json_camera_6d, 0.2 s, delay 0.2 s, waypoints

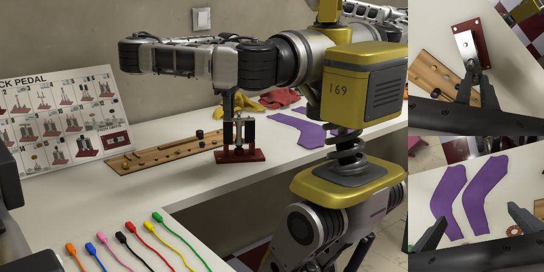R 391 -225 1389, 3 93 36, -82 22 -52, 110. L 75 -63 1244, 3 93 36, -42 33 -85, 16. Base. Camera 1347, -3 -93 -36
{"right": {"position": [0.391, -0.225, 1.389], "rotation": [0.566, 0.278, -0.776, -0.824, 0.223, -0.521], "gripper": 0.110}, "left": {"position": [0.075, -0.063, 1.244], "rotation": [0.908, 0.124, -0.400, -0.417, 0.334, -0.845], "gripper": 0.016}, "base": [0.000, 0.000, 0.000]}

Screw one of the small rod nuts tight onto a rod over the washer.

{"right": {"position": [0.392, -0.225, 1.389], "rotation": [0.566, 0.278, -0.776, -0.824, 0.223, -0.521], "gripper": 0.110}, "left": {"position": [0.075, -0.065, 1.244], "rotation": [0.959, 0.075, -0.274, -0.283, 0.349, -0.894], "gripper": 0.000}, "base": [0.000, 0.000, 0.000]}
